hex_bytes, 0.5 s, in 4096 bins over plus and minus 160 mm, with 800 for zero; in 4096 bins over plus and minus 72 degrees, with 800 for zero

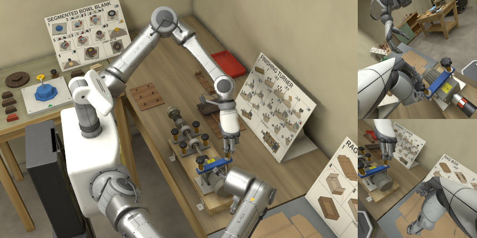R 104 1245 968, -24 97 6, 75 14 65, 89, tips 10 -2 134, 25 104 136, 6 104 135, -12 104 131. L 73 1269 1248, 0 100 0, -14 0 99, 23, tips 15 -29 134, 26 -69 135, 6 -67 135, -11 -46 60. Base. Camera 1492, -6 66 74, 100 9 0

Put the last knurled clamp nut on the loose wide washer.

80080080080080080023F8008008008008008008008008008008008007F4809888800800800ED0800800800800800800800800800800800800800800800
